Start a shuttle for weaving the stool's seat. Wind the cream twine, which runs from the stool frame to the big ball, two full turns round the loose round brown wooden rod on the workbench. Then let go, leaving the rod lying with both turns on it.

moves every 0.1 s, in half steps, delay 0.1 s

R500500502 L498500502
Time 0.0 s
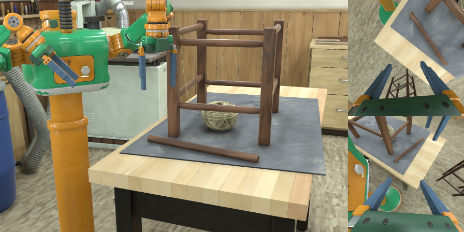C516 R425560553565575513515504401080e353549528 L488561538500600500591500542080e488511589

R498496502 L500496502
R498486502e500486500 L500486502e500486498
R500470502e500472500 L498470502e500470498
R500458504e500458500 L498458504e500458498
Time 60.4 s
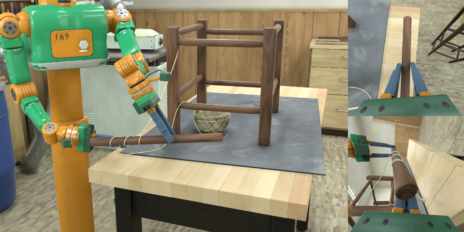C516 R462607546599512491488599501001e373573583 L498595520551586490483498401026e469551577

hold
hold
hold
hold
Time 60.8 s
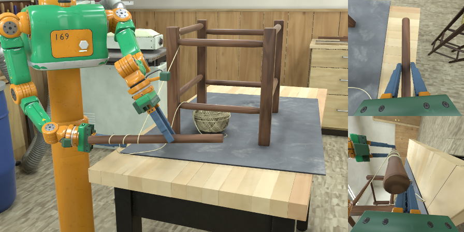C516 R462607546599512491488599501001e373573583 L498595520551586489483498401025e469551577

R498500501
hold
R498496504504500502500 L503504510501500502500
R499488508511500504500 L508512524507502502500
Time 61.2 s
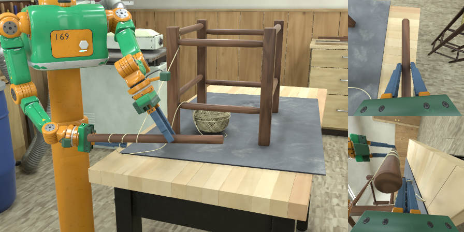C516 R462607546599512491488599501001e373573583 L498595520551586489483498401025e469551577

R501486517515500506500 L515520536511502504500
R502488522519498508500 L519524544511502504500
R505496526520500510500 L522530551514500505500
R509504528519500508500 L525536554514496505500
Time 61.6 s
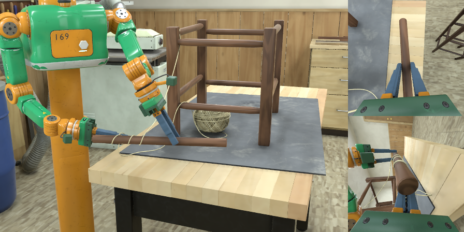C516 R463605549598520493481597513001e369574584 L502599528548588494481504402024e472554581

R511512530519500508500 L525538554512494506500
R512518531517500509500 L521538550511492504500
R512524529515500509500 L517538545510492503500
R511526524512500506500 L515538539508492501500
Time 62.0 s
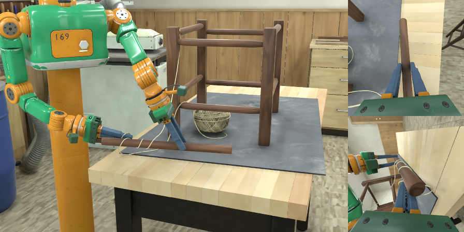C516 R466609556596528496474593527001e370573585 L508609539544589505486513402024e475558587

R509526518511500504500 L512536531507494502500
R505526514508500504500 L510534525506496501500
R502526509505500504500 L506530518503498500500
R501524504502500503500 L503524513503498500500
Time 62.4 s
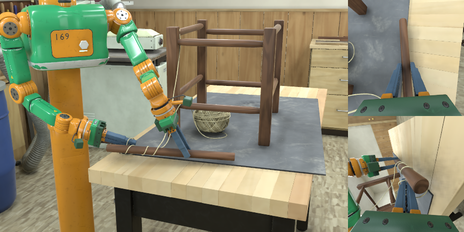C516 R468614559595531497472590532001e372573586 L510616544544589510489516402024e476559589

R498516501502500503500 L499514508
hold
hold
hold
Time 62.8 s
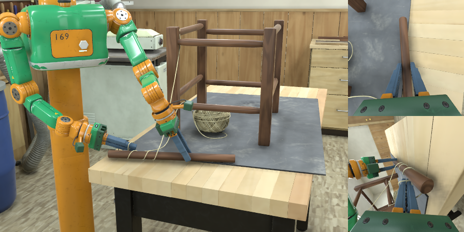C516 R468617559595532498470589534001e374573585 L510619545544589511490517402024e475559589

hold
hold
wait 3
R498500501500500500512
hold
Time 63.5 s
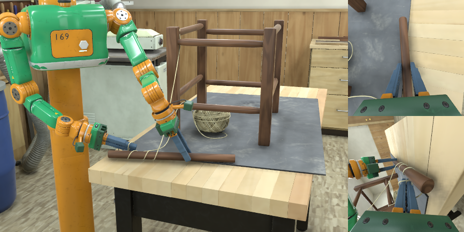C516 R468617559595532498470589534001e373573585 L510619546544589511490517402024e475559589

hold
hold
R497498502 L498500501
R488494504
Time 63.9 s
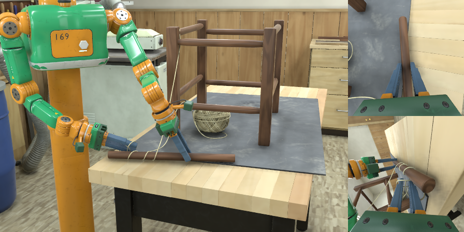C516 R468617559595533498470589534013e374573585 L510619546543589511490517402024e475559589

R478488507
R472486509
R468486507500496503500
R464484505499494506500
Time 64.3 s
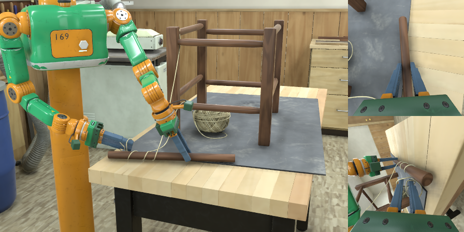C516 R464615560594533497470589534013e369573587 L510619546543589511490517402024e475559589

R461484505497492510500
R459482506497488510500
R462480504497486510500
R468480505496486508500
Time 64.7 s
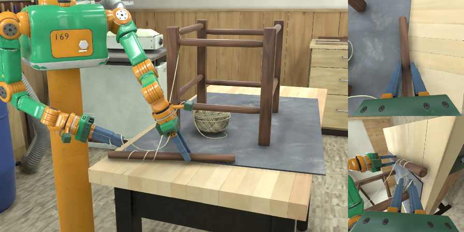C516 R455612561592539503462587530013e361573587 L510619546543589511490517402024e475559589

R475484504496488505500
R486490501497492502500
hold
hold
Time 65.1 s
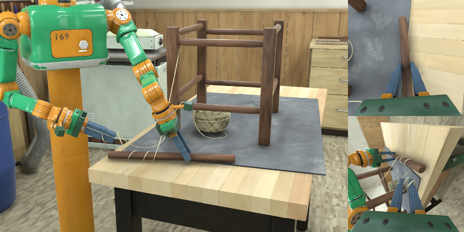C516 R450609561589544509455586525013e356572584 L510619546543589512490517402024e475559589

hold
hold
hold
hold
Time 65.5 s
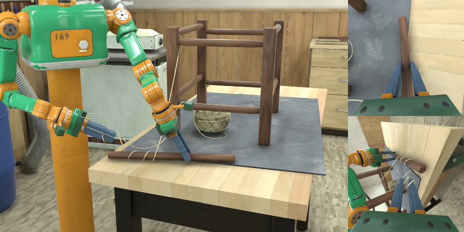C516 R450608561589544509455586525013e356572584 L510619546543589511490517402024e475559589

hold
hold
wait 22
R502500506498496507515
R503502510494492515500
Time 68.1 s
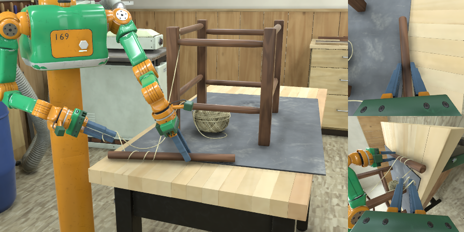C516 R450608561589544509455586525013e356572584 L510619546543589511490517402024e475559589

R504502512490490520500
R501502512490488523500
R501500512490486526500
R501500512488484527500
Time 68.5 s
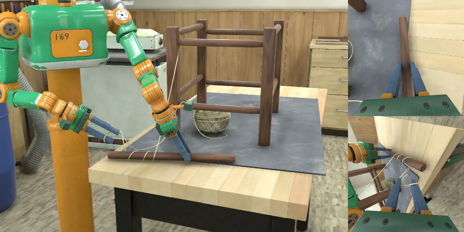C516 R451609563582556512442580516028e360573583 L510619546543589511490517402024e475559589

R499500511488484527500
R496498511488484527500
R495498509487484528500
R493496508487484528500
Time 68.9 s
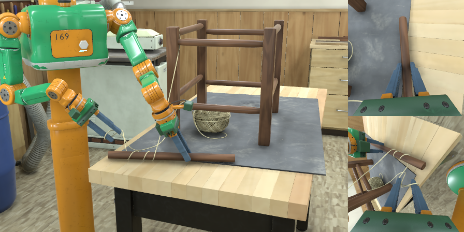C516 R451609565567573515426568502028e367574579 L510619546543589511490517402024e475559589

R493492508490484526500
R489486509490484523500e534494456
R478466507491484515500e510492444
R467448506494486505500e490490442
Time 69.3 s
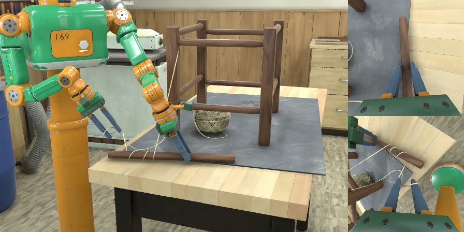C516 R450607566550586515415551487028e375573573 L510619546543590511489518402024e476559589

R464446505496488498500e479488450
R468456502e479490460
R480474498500496497500
L497500500
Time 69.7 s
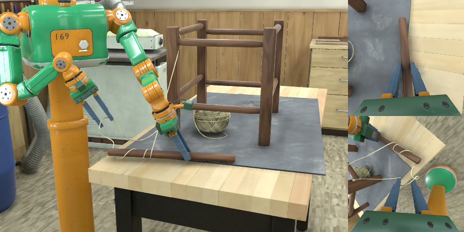C516 R443597566548587514416549479028e372571562 L510619546543589511490518402024e475559589

R498500504
hold
hold
hold
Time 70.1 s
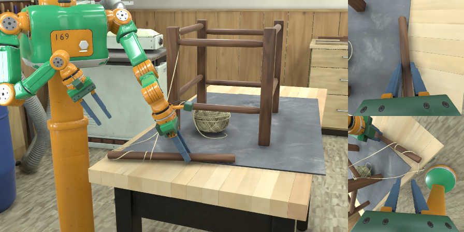C516 R442596566548587514416550478028e371571562 L510619545543589511490517402024e475559589

hold
hold
L498500501500500500516
R498500501
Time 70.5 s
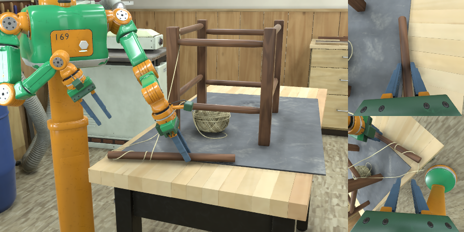C516 R442596566548587514416550478028e371571562 L510619546543589511490517402024e475559589

hold
hold
hold
hold
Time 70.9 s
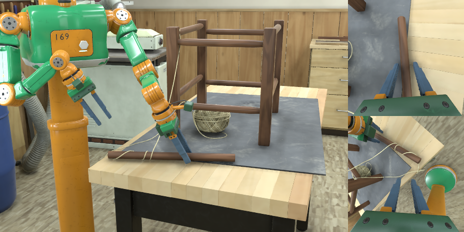C516 R442596566548587514416550478028e371571562 L510619545543589511490517402040e475559589

L497498502
R491494492e489496486 L493484501
R483490478499502496500e472488471 L487468500
R475488464499504493500e459488474 L488452497
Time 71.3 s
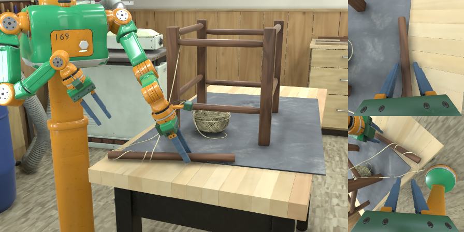C516 R442595565548586514416550478028e370570561 L510618545543589511490517402040e475559589

R470488458501506492500e454490483 L491440495500500497500
R468490456501508492500 L497432487499500493500
R470490455500510490500 L508430478500500490500
R472492458500510490500 L515432468500502487500
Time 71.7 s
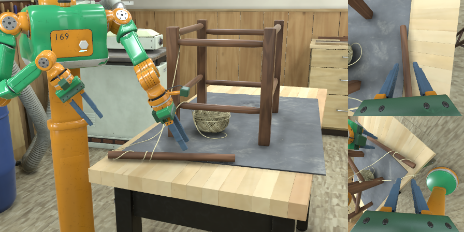C516 R436593556554583513419555482028e361568557 L508606543545589510490517402040e477558588

R475494458501512492500 L519436460498502484500
R479496466501510494500 L519448462498502484500
R483498475499508496500 L517462469497502487500
R490500487 L509478483498502491500
